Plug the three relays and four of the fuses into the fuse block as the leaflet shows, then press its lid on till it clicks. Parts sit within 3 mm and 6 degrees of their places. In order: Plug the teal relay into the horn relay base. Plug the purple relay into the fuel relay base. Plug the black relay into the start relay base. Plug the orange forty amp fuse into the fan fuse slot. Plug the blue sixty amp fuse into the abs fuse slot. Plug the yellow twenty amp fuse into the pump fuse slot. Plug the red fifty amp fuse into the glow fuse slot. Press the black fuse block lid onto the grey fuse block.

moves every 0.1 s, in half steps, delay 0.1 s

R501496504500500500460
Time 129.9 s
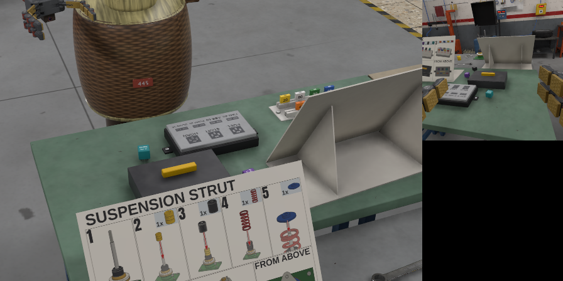C534 R406667631558507419419502442132e382559695

R503498503503498501460
R507498502503496503460
R519502500510486505500
R533504497520474510500
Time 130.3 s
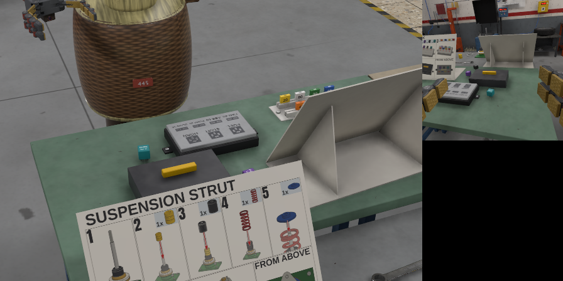C534 R407667631560509420420502440132e383559695

R539508497529464517460
R542510498536458523460
R539510497537454527460
R532510493535454532460
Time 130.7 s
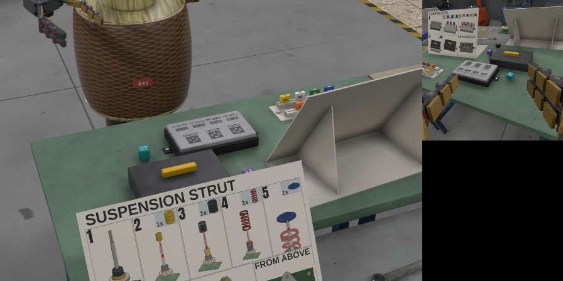C534 R415670630575533443437508423102e393551693

R524510485532452536460
R517510477529452541460
R516510462526452544465
R517510447520452546500
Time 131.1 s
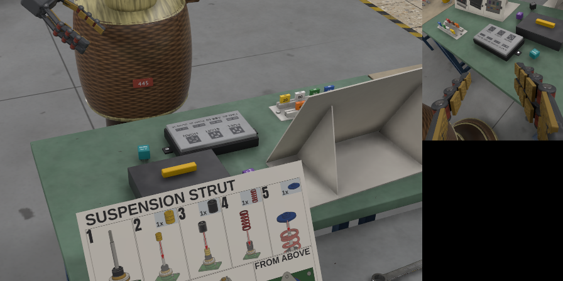C534 R420672625575563480463514408065e405545688

R524510434514454546500
R528508422508458548500
R538508415504462547500
R548508409499464545500
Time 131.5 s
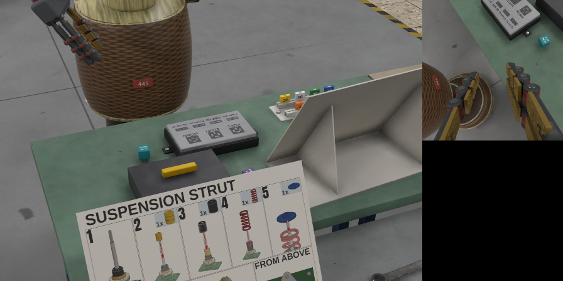C534 R425675610552585508489516402044e416544678

R560508405494466542500
R567508402489470542500
R576508403484474539500
R584508407479478537500
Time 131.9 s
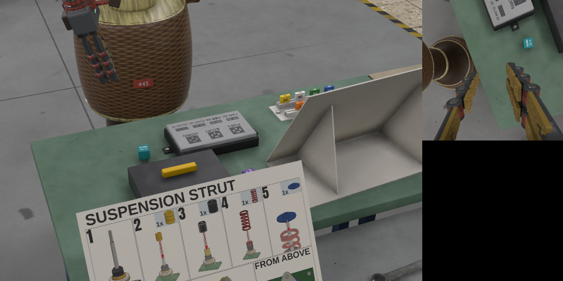C534 R438677590521597513508512401044e429547667

R579506423478482529500
R565504445481488519500
R538502470487492511500
R513500489
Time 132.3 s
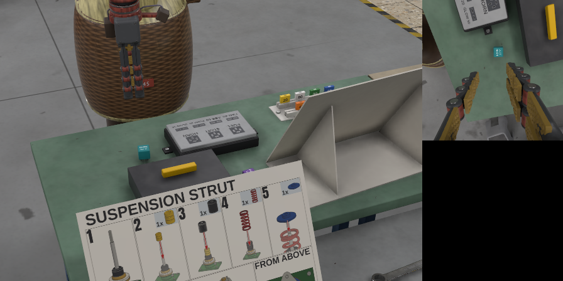C534 R454679575501600502518502402044e442550661

hold
hold
R497498503
hold
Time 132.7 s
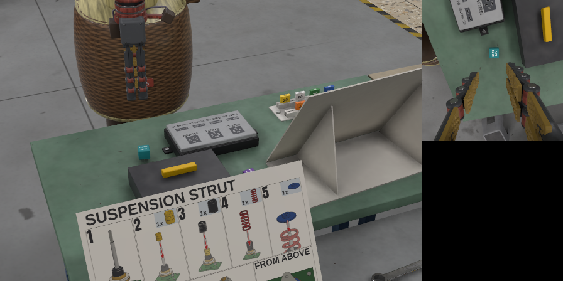C534 R454679574500600500519500402044e443551661

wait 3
R497494503
hold
R497496503
hold
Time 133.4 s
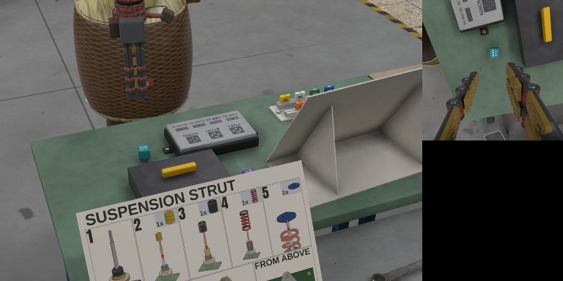C534 R454678574500600500519500402044e443551661

hold
hold
R499504503e501512491
R499516503e501526491
R499532503e503540490
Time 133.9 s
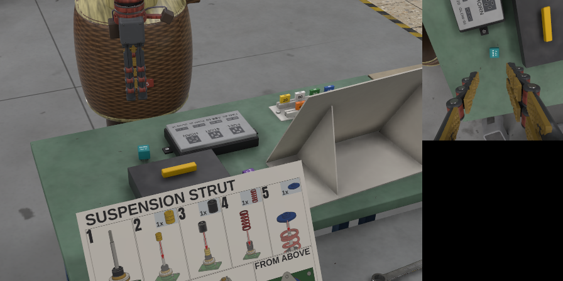C534 R454680574500600500519500402044e443551661

R499544503e502548489
R499548503e502550487
R499544503e502548489
R499536503e501546491
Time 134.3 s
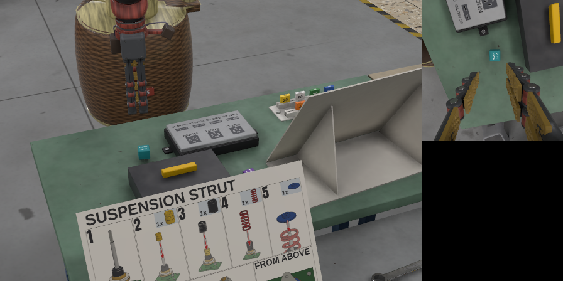C534 R454689574500600500519500402044e443559660

R499534503e502546493
R499538503e501548491
R498540501e503548490
R498538501e501546491
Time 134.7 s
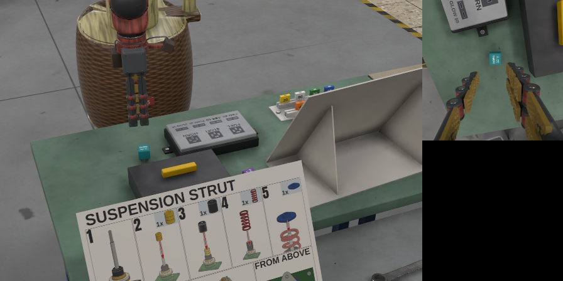C534 R454698575500600500519500402044e443567660

R498534501e502544493
R499534503e502544493
R499534503e502546493
R499536503e502546493
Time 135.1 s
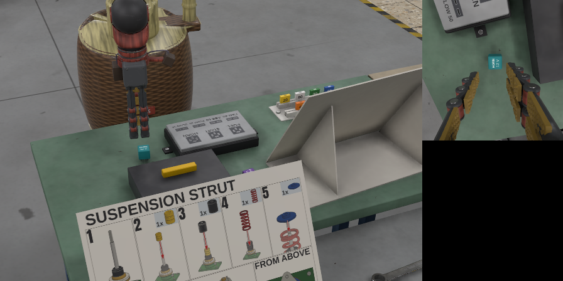C534 R454706574500600500519500402044e443575660

R500528500e502544495
R500514500e501530496
hold
R499496503
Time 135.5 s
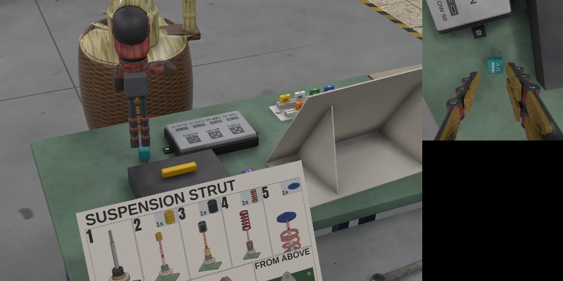C534 R454711574500600500519500402044e443583661

hold
hold
hold
R504506501500502500500
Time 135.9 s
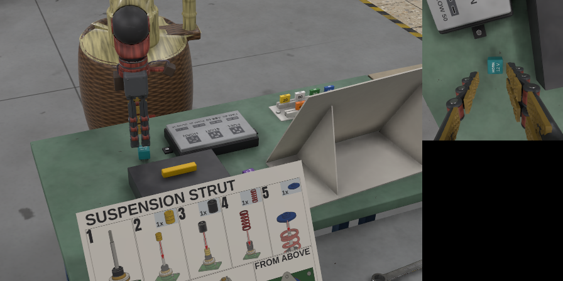C534 R454711574500600500519500402044e443583661

R510516499
R512534498500502500500
R508544499
R503540501
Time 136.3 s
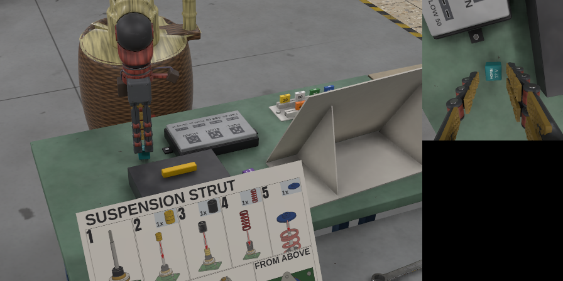C534 R456716574500600500518500402044e444585659

R501524502
hold
R499500504
hold
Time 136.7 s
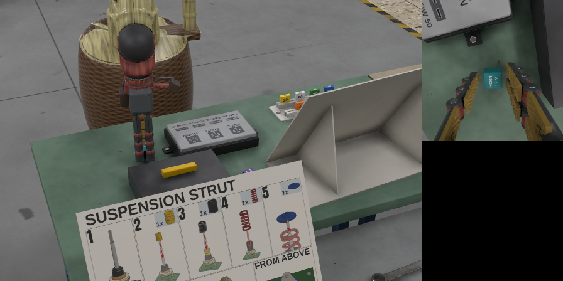C534 R457721574500600500518500402044e445587656

hold
R498498501
hold
R498498501
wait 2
R500496500500500500460
R500496500500500500460
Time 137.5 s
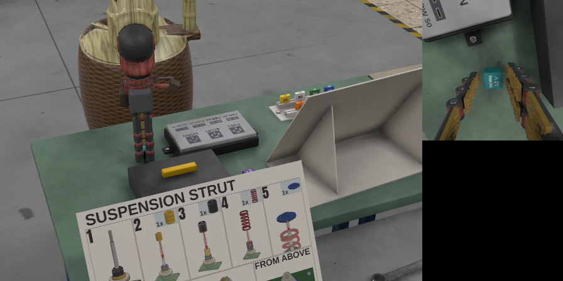C534 R457721574500600500518500402044e445587656

R498498501500500500460
hold
hold
R499496503500500500460
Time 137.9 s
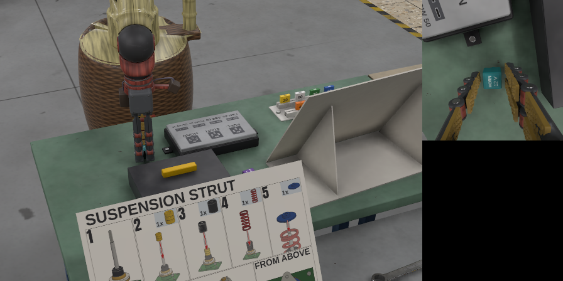C534 R456721573500600500518500402036e445587656

hold
hold
hold
hold
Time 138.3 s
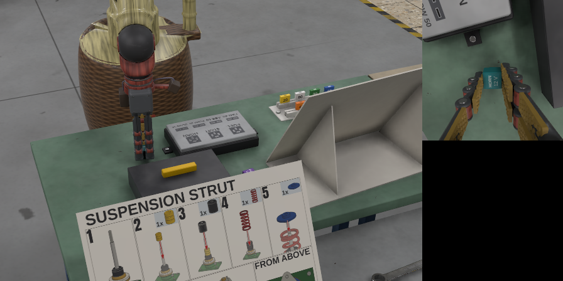C534 R456721574500600500518500402027e445587656

R499492503
R499482503
R500458500496500499500
R500426500491496499500
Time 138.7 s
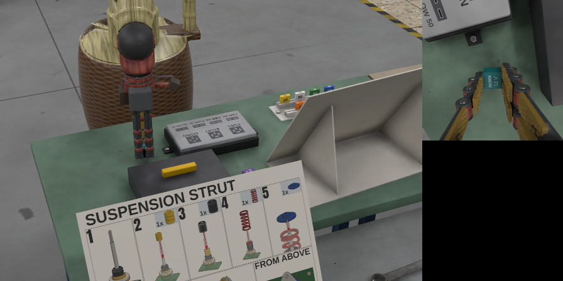C534 R456719574500600500518500402027e445587656

R504404501483486500500
R510404503472470499500
R514428504462454501500
R516458503455444505500
